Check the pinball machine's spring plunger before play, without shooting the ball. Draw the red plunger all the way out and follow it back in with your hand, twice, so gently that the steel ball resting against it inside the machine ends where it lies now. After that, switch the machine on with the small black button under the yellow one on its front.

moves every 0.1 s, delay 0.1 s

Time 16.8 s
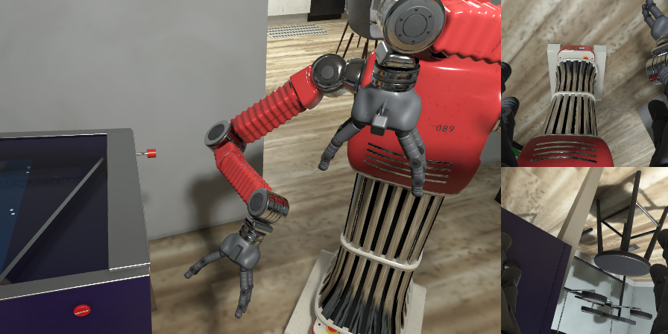C536 R481683381449576460581527448126t519426647i518574647m482574647r482426647e482642481 L550586370500600500411500545126t518574647i518426647m482426647r482574647e630542364

done
